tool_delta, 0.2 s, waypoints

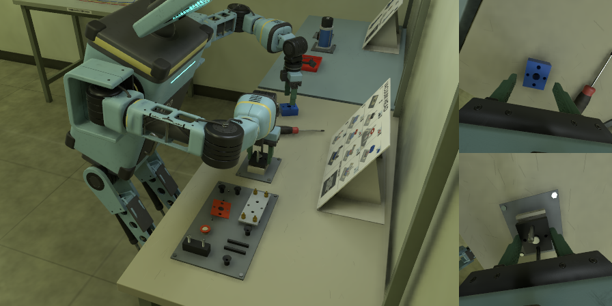R 107 812 1141, 0 100 3, 94 1 -35, 56. L 248 786 1522, -1 100 0, 14 0 -99, 74. Base. Camera 856, 0 57 82, 100 -1 0

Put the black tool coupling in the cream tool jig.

R501501509500500500490 L500500499 B500500500
